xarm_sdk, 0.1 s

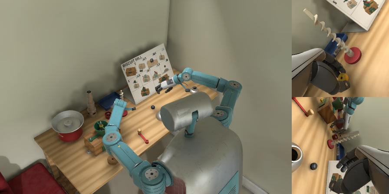R 593 -371 142, 42 -11 -90, 51 85 13, 36, tips 15 21 124, 21 72 125, 4 73 125. L 688 -61 55, 0 0 -100, -91 41 0, 19, tips 15 -29 124, 21 -63 125, 4 -63 126. Base. Camera -279 704 1290, 52 -55 -66, -71 -70 2
right.set_servo_cartesian([593.3, -370.6, 142.3, 171.8, 24.3, 145.4])
right.set_gripper_position(320)
right.move_thumb(15.4, 21.3, 124.1)
right.move_index(21.1, 72.4, 125.3)
right.move_middle(3.9, 72.5, 124.9)
left.set_servo_cartesian([687.7, -60.8, 54.8, 179.7, 0.0, -114.0])
left.set_gripper_position(166)
left.move_thumb(15.4, -29.3, 124.4)
left.move_index(21.3, -62.8, 124.8)
left.move_middle(4.0, -63.2, 125.5)
base.move(0.0, 0.0, 0.0)

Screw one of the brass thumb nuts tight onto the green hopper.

right.set_servo_cartesian([593.4, -370.6, 142.1, 171.8, 24.3, 145.4])
right.set_gripper_position(319)
right.move_thumb(15.5, 21.2, 124.0)
right.move_index(21.2, 72.1, 124.8)
right.move_middle(4.2, 72.3, 125.2)
left.set_servo_cartesian([687.8, -61.0, 60.6, 179.7, 0.0, -114.1])
left.set_gripper_position(35)
left.move_thumb(16.3, -38.0, 122.5)
left.move_index(21.0, -58.4, 123.5)
left.move_middle(4.2, -59.5, 124.3)
